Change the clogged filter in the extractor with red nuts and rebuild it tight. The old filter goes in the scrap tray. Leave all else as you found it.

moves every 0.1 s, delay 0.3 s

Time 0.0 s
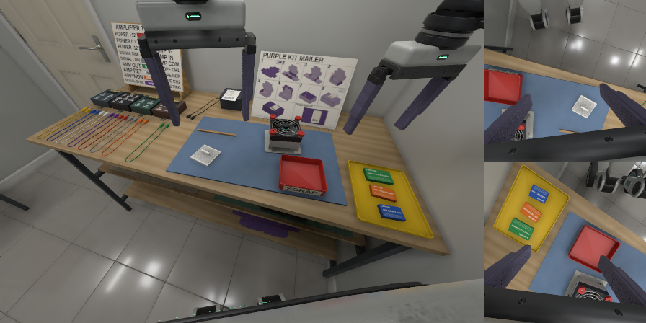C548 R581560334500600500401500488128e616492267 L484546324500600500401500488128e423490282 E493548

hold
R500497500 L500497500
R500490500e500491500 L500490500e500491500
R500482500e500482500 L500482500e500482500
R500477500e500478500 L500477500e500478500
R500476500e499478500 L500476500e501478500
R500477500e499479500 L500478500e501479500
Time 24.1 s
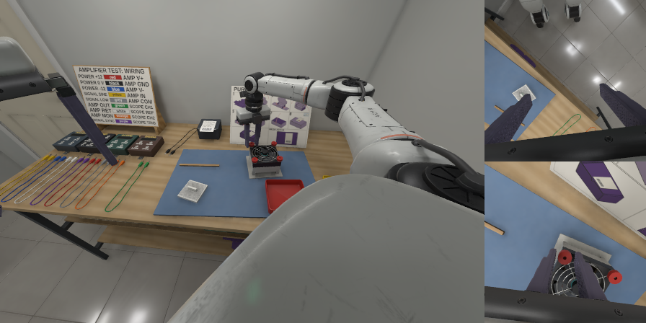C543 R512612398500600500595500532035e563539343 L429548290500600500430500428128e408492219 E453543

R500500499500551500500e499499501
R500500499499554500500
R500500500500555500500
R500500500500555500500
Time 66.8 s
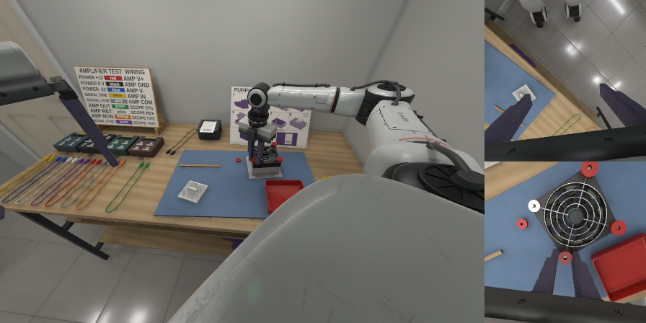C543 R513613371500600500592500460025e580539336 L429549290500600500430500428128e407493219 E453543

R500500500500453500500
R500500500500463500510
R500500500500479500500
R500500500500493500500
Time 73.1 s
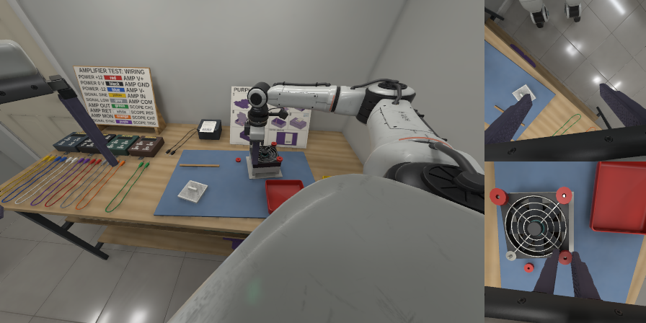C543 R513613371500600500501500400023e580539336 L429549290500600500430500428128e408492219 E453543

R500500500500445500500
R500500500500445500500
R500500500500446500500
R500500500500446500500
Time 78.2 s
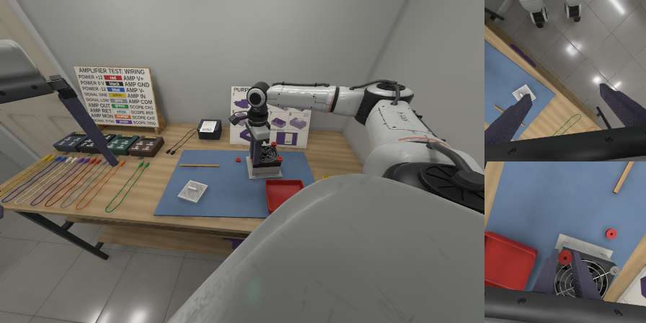C543 R513613371500600500476500597025e579539336 L429549290500600500430500428128e408493219 E453543

R500500500500471500500
R500500500500458500500
R500500500500449500500
R500500500500446500500
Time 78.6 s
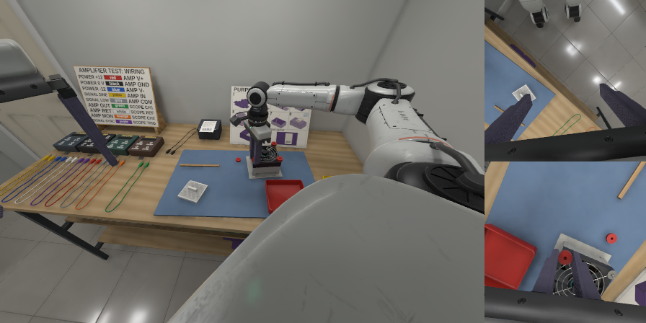C543 R513612371500600500461500592025e579538336 L429549290500600500430500428128e408492219 E453543

R500500500500445500500
R500500500500445500500
R500500500500445500500e500498501
R500500500500445500500
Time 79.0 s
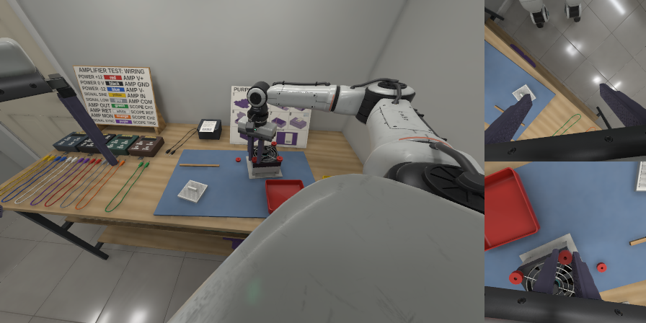C543 R513612371500600500404500529025e579538336 L429549290500600500430500428128e408492219 E453543

R500500500500445500500
R500500500500445500500
R500500500500445500500
R500500500500445500500
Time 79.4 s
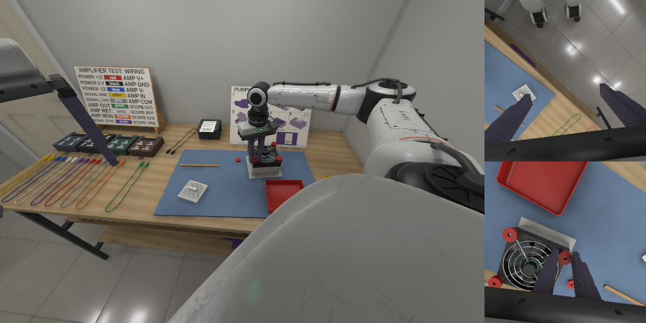C543 R513612371500600500409500458025e580538336 L429549290500600500430500428128e408492219 E453543

R499500500500446500500e499498501
R499500500500446500500
R499500500500445500500
R500500500500445500500
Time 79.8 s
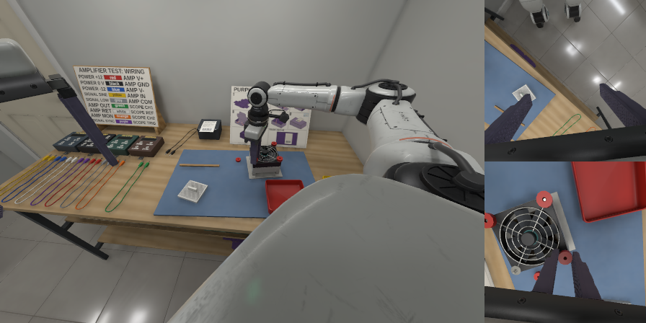C543 R513612371500600500480500402025e580538336 L429549290500600500430500428128e408492219 E453543

R500500500500445500500
R500500500500445500500
R500500500500445500500e499497501 Le501500500
R500499500500445500500
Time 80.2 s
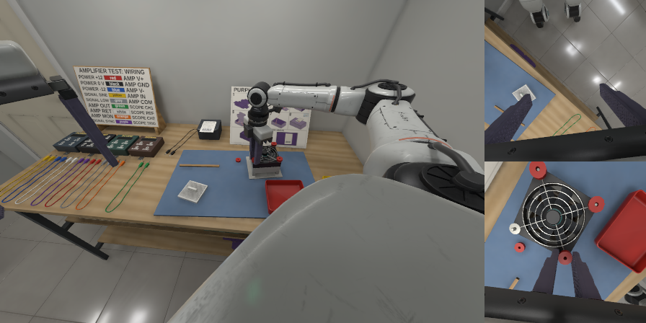C543 R513613371500600500550500414025e580539336 L429549290500600500430500428128e408492219 E453543

R500499500500445500500
R500499500500445500500
R500498500500447500500
R500498500500454500500
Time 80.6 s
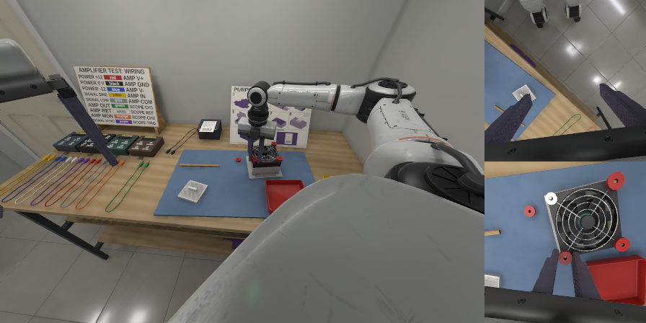C543 R513612371500600500598500480025e579538336 L429549290500600500430500428128e408492219 E453543

R500499500500463500500
R500500500500479500500
R500500500500493500500
hold
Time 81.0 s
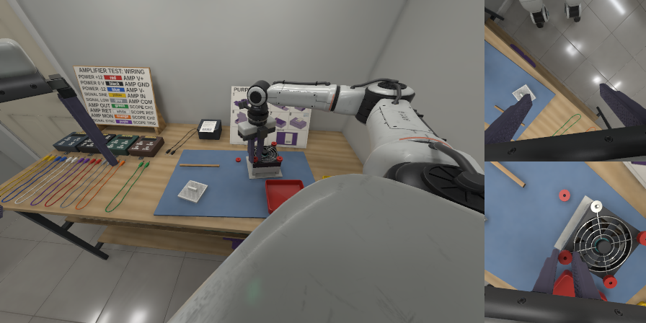C543 R513612372500600500586500551025e579538336 L429549290500600500430500428128e408492219 E453543

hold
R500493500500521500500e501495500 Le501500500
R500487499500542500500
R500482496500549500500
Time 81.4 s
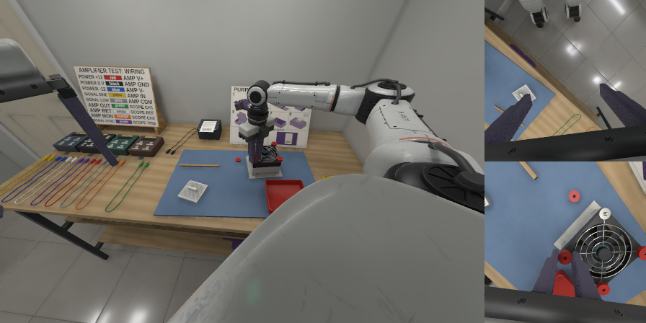C543 R513612371500600500579500561025e579538336 L429549290500600500430500428128e408492219 E453543

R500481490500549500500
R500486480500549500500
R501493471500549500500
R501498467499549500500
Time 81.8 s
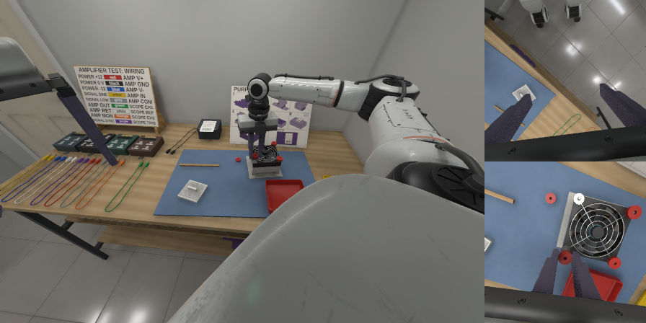C543 R513605370500600500600500507025e580537336 L429548290500600500430500428128e408492219 E453543

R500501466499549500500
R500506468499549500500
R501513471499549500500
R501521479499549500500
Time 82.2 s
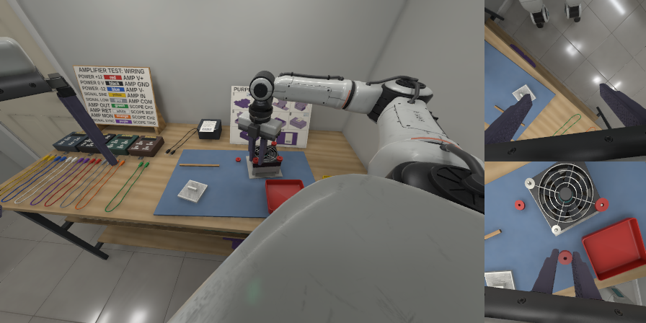C543 R513602358500600501578501437026e584537334 L429548290500600500430500428128e408492219 E453543

R500530487499549500500
R499539494499550500500e498503502
R499543498500546500500e495503503 Le498503501
R500540500500528500500
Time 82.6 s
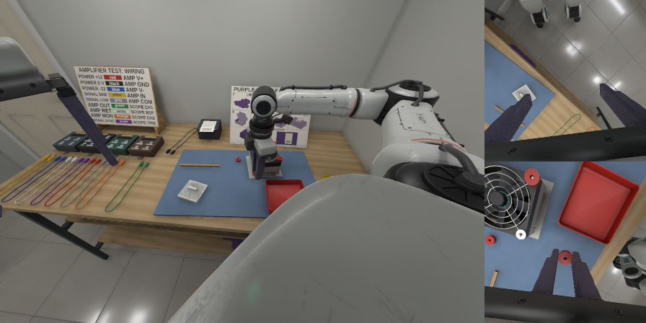C543 R513612346500600500506500400025e587538332 L429548290500600500430500428128e408492219 E453543

R500533501500510501500
R500525500
R500517500501500500513
R500509500
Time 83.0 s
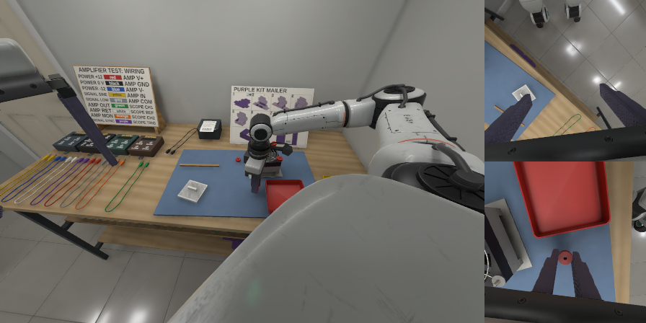C543 R513627346500600500463500407025e585540333 L429549290500600500430500428128e408493219 E453543

hold
hold
hold
hold
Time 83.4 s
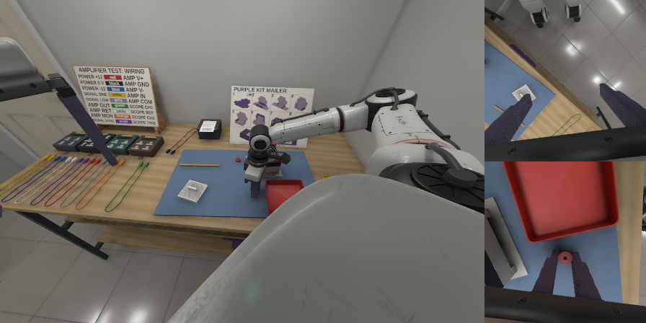C543 R513634346500600500462500407033e583541334 L429548290500600500430500428128e408493219 E453543

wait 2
R500491501
R500482501500504500506
R500474500500522500500
R500468499500542500500
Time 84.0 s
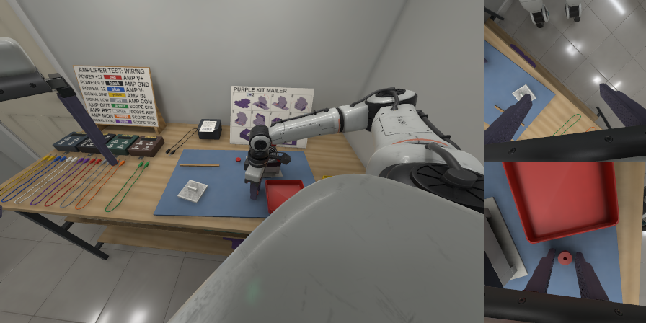C543 R513634346500600500462500407038e583541334 L429548290500600500430500428128e408493219 E453543

R500463500500551500500
R501462501499553500500
R507462507499554500500
R513465515500553500500
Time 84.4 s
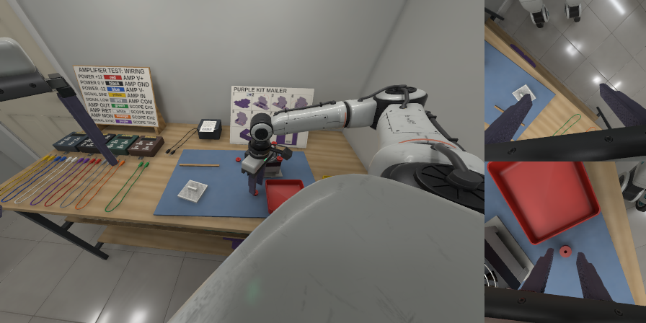C543 R513623346500600501434500425044e585540333 L429548290500600500430500428128e408493219 E453543

R522479524500553500500
R529492531500553500500
R532499534499553500500
R531500534500553500500
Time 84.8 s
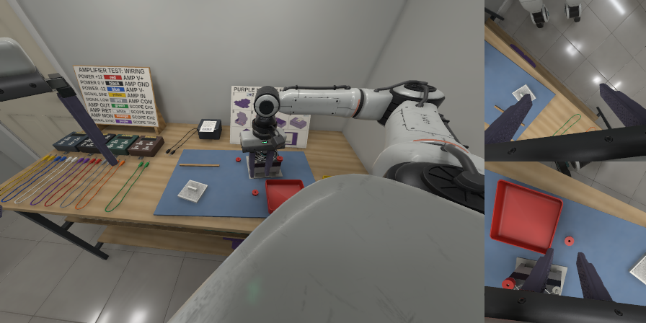C543 R516606349500600500400500496044e589537330 L429548290500600500430500428128e408493219 E453543

R529501532500553499500
R526503528500552499500
R520508522501552500500
R514511515501549500500
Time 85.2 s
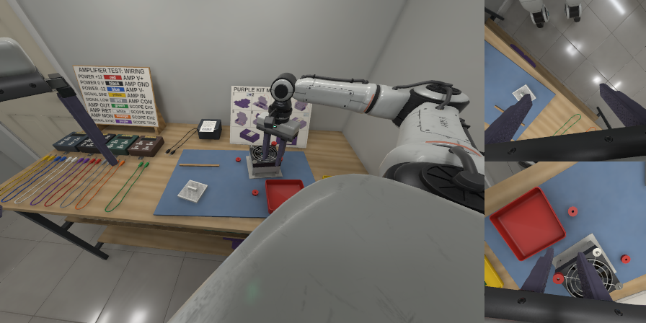C543 R530604363500600500429500570044e595537326 L429548290500600500430500428128e407493219 E453543

R507508508501530499500
R502503502501510499500
hold
R500500500500500500500
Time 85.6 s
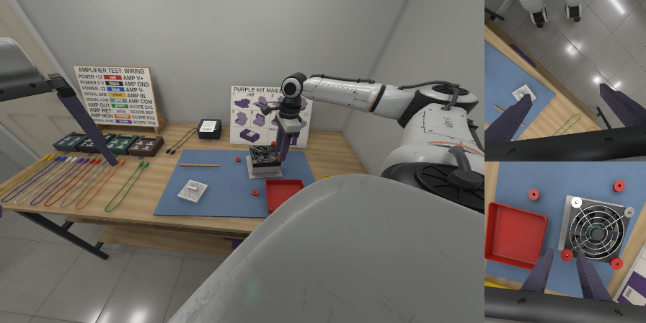C543 R539608373500600499505501600044e596537324 L429548290500600500430500428128e408493219 E453543

hold
hold
R499505499
R499511499
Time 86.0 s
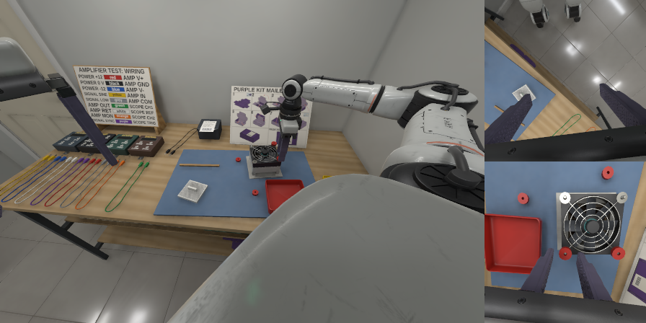C543 R540608373500600500509500600044e596537324 L429548290500600500430500428128e408493219 E453543

R500512500
R500509501
R500505500
hold
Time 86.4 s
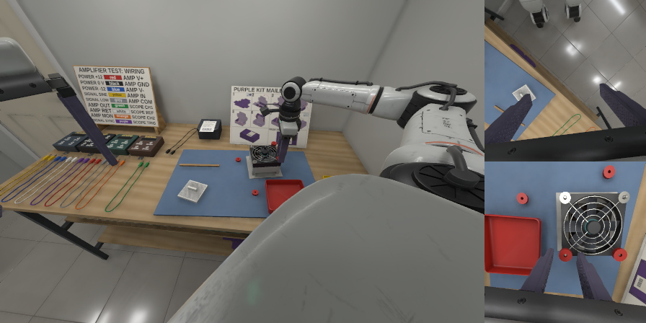C543 R539610373500600500509500600044e596537325 L429548290500600500430500428128e408493219 E453543

hold
R500500500500500500460
R500500500500500500460
R500500500500500500460
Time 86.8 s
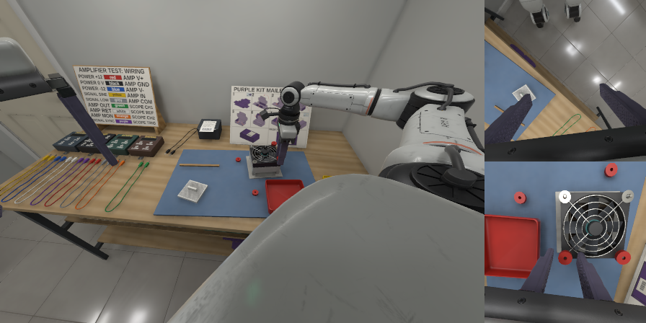C543 R539613373500600500509500600044e596537325 L429548290500600500430500428128e408493219 E453543

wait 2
R500500500500500500475
R500500500500498500500
R500500500500489500500
R500500500500477500500
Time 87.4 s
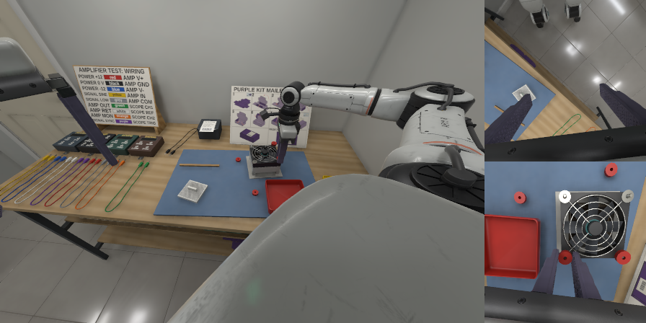C543 R539613373500600500509500600025e596537325 L429548290500600500430500428128e408493219 E453543

R500500500500463500500
R500500500500452500500
R500500500500448500500
R500500500500447500500
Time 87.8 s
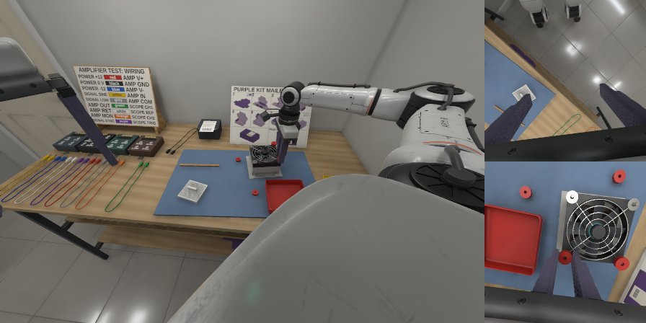C543 R539613373500600500491500600025e596537325 L429548290500600500430500428128e408493219 E453543

R500500501500447500500
R500500501500447500500
R500500501500447500500
R500500501500447500500
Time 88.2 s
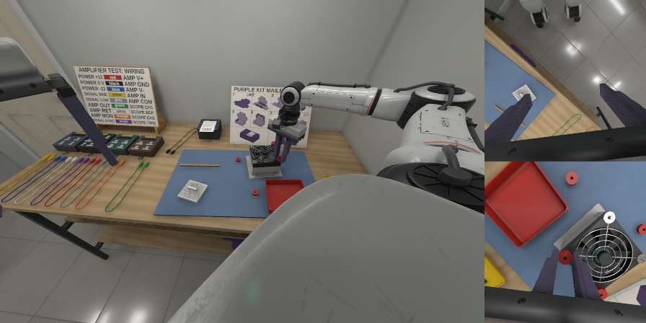C543 R539613373500600500425500566025e596537325 L429548290500600500430500428128e408493219 E453543

R500500501500447500500
R499500501500447500500
R499500501500447500500
R499500501500447500500
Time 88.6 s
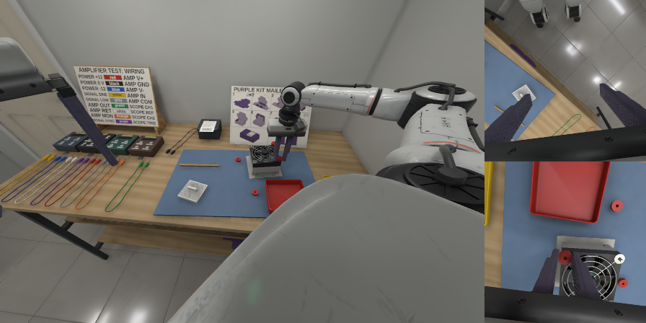C543 R540613373500600500400500491025e596537325 L429548290500600500430500428128e408493219 E453543

R499500501500447500500
R499500500500447500500
R499500500500447500500
R499500500500447500500
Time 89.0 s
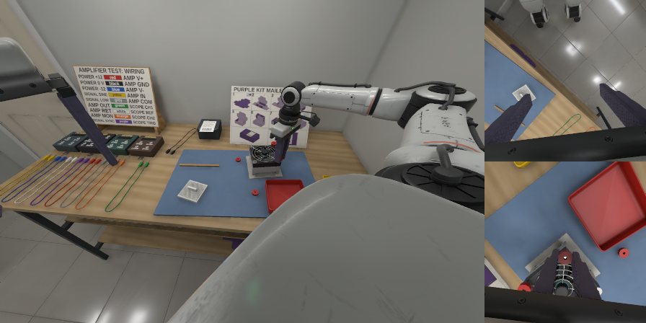C543 R540613373500600500437500422025e596537325 L429548290500600500430500428128e407493219 E453543

R499500500500447500500
R499500500500447500500
R499500500500447500500
R499500500500447500500
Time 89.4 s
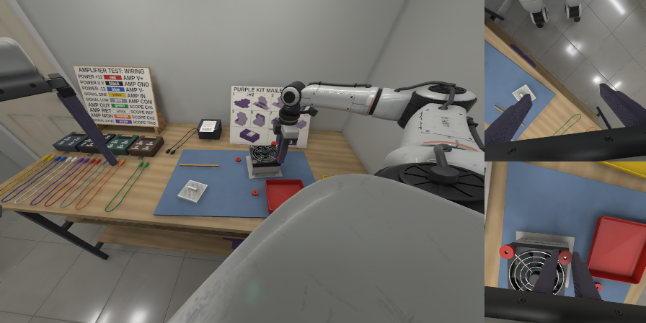C543 R540613373500600500513500401025e596536325 L429548290500600500430500428128e407493219 E453543

R499500500500447500500
R499500500500447500500
R499500500500447500500
R499500500500449500500
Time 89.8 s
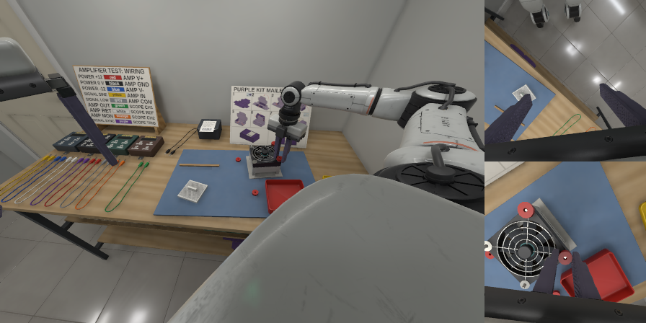C543 R540613373500600500580500441025e596536325 L429548290500600500430500428128e407493219 E453543

R500500500500458500500
R500500500500470500500
R500500500500484500500
hold
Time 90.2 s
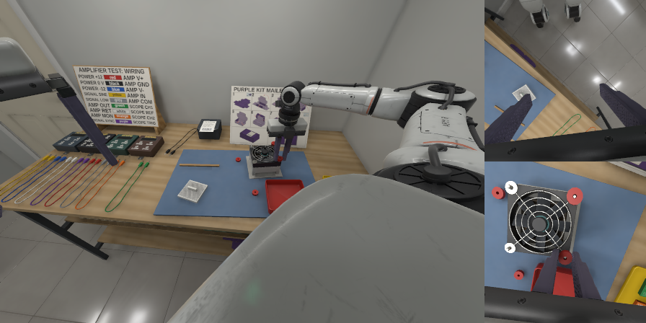C543 R539613373500600500599500516025e596536325 L429548290500600500430500428128e407493219 E453543

R500500500500499500500
hold
hold
R500500500500500500510
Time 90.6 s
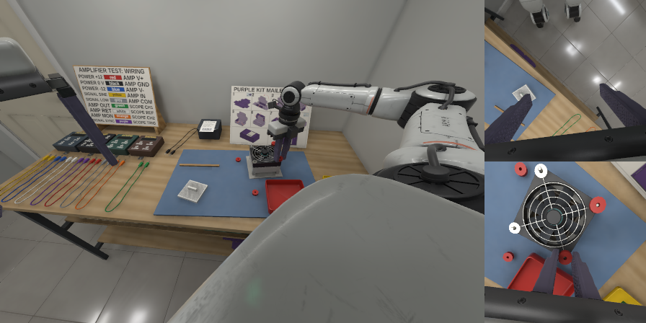C543 R539613373500600500590500543025e596536325 L429548290500600500430500428128e408493219 E453543

hold
hold
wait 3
R500500500500503500500
R500500500500515500500
